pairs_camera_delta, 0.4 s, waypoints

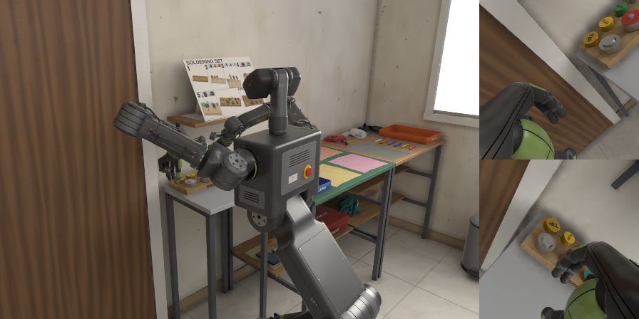R -105 30 1696, 2 95 31, -71 -20 67, 41, tips 15 19 124, 24 75 125, 6 74 125, -10 40 66, -22 39 60. L -263 78 1535, -1 95 31, 55 26 -79, 41, tips 15 -19 124, 24 -75 125, 7 -75 125, -10 -40 66, -21 -39 60. Base. Camera 711, 0 -95 -31

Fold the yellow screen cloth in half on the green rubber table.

R: position x=+7 y=-2 z=+0 rotation rx=+0.0 ry=-0.1 rz=+0.5 grip=+1 thumb thumb_x=+0 thumb_y=+0 thumb_z=+0 index index_x=+0 index_y=+0 index_z=+0 middle middle_x=+0 middle_y=+0 middle_z=+0 ring ring_x=+0 ring_y=+0 ring_z=-1 little little_x=+0 little_y=+0 little_z=+0 | L: position x=+7 y=-4 z=-1 rotation rx=+0.0 ry=-0.1 rz=+0.5 grip=-1 middle middle_x=+0 middle_y=+0 middle_z=+0 ring ring_x=+0 ring_y=+0 ring_z=+0 little little_x=+0 little_y=+0 little_z=+1 | base forward=-65 left=-57 turn_left=-1.3
